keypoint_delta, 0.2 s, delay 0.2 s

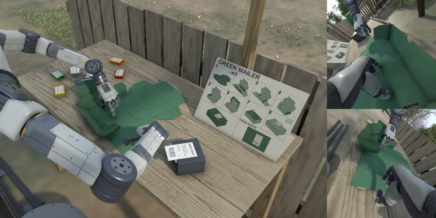R -90 927 874, -5 99 11, -34 -12 93, 19, tips 17 23 107, 17 71 108, 6 43 74, -10 40 66, -21 39 60. L -270 939 1118, 2 100 0, -64 1 77, 53, tips 16 1 124, 16 -90 126, 6 -44 72, -10 -41 64, -21 -39 59. Base. Camera 956, 0 64 77, 100 1 0

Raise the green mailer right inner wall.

R500534506499500504502501495t500500500i500499500m500500500r500500500l500500500 L498524502499499499493501506t499498500i499497500m500500500r500500500l500500500
